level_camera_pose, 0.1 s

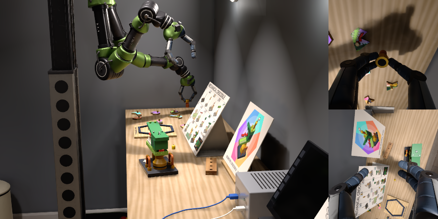R 78 204 1786, 35 91 -21, -90 26 -35, 65, tips 0 -42 145, 12 41 147, -12 41 146. L 137 558 2672, 0 100 0, 100 0 8, 19, tips 0 18 144, 12 -18 146, -12 -19 146. Base. Camera 650, 0 23 97, 100 1 0
R519551697535591479410526465065t500500500i500500500m500500500 L534640918500600500600500508019t500500500i500500500m500500500 B500500500

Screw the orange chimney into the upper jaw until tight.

R519551695535591480410527465066i500501500m500501500 L534639917500600500600500508005t500487495i500512496m500512496 B484464500
